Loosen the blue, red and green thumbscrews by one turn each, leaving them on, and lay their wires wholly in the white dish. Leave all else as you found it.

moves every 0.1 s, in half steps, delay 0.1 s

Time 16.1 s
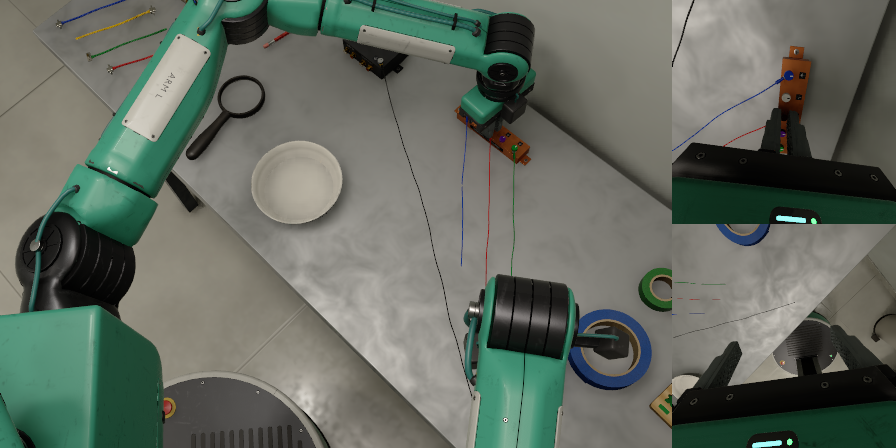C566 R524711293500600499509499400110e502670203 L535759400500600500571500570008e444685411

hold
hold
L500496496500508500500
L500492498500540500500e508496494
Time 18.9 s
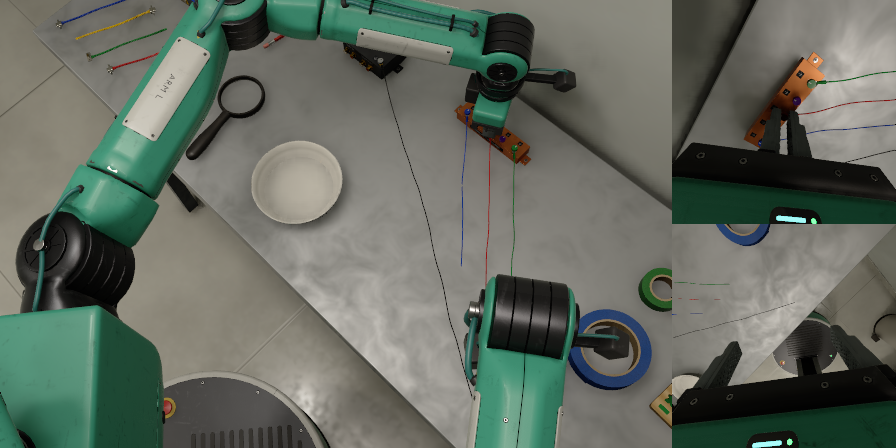C566 R524711293500600499509499400110e502670203 L535759400500600500477500403009e443689412

L498496498498376500500e510494494
L498496498498378500500
L498496498500378500500
L498496498500376500500e504494496
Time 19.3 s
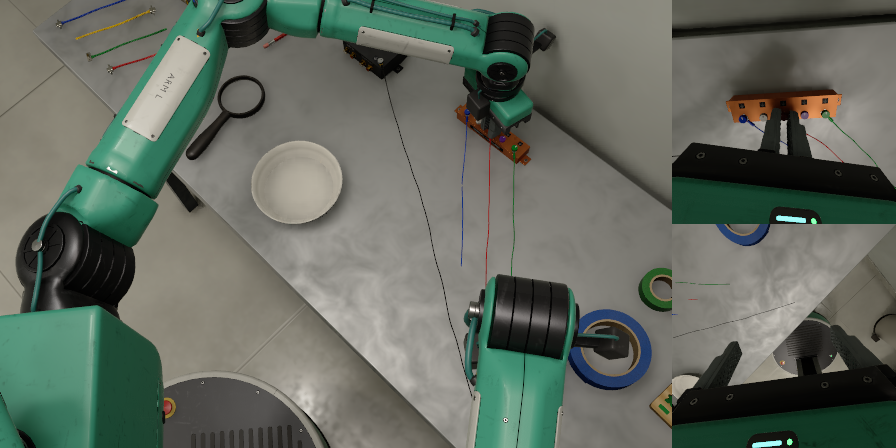C566 R524711293500600499509500400110e502670203 L535759400500600500561500420009e443687412

L498496498500376500500
L498496498500376500500
L498496498500378500500e508494494
L498496498500378500500
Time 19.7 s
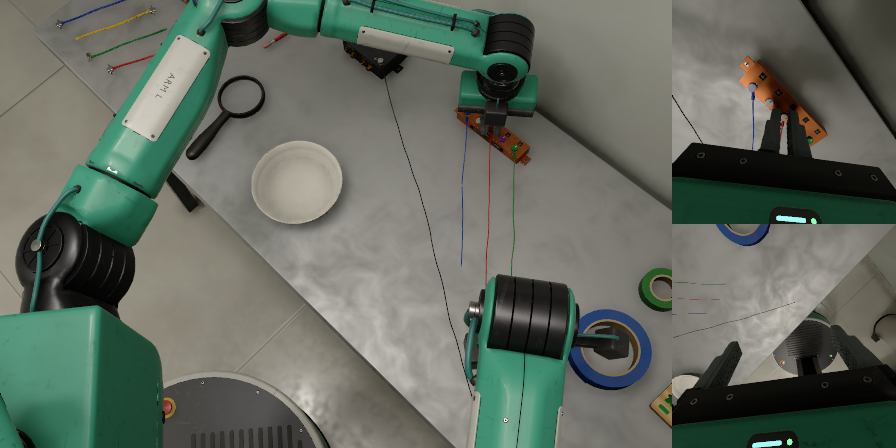C566 R524711293500600499509499400110e502670203 L535759400500600500600500508009e443686411

L498496498500382500500e508492494
L496496498500402500500
L496498498500426500500
L496498498500460500500
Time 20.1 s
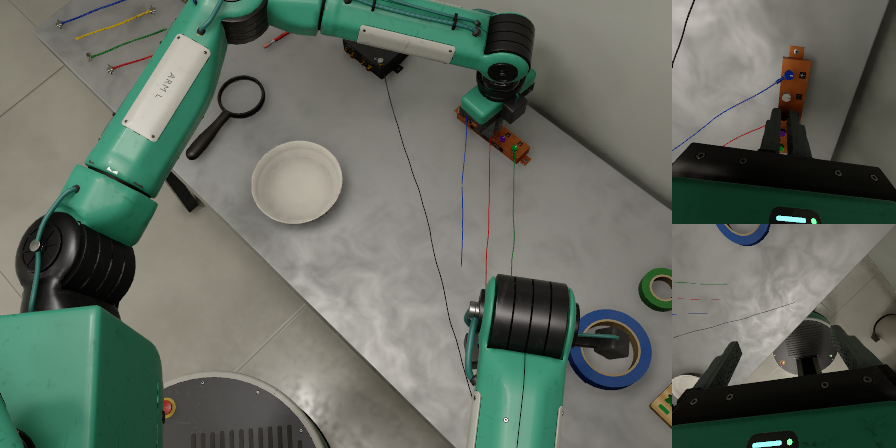C566 R524711293500600499509500400110e502670203 L535759400500600500571500570009e443685411

L496498498500486500500
hold
hold
L496498498500502500510
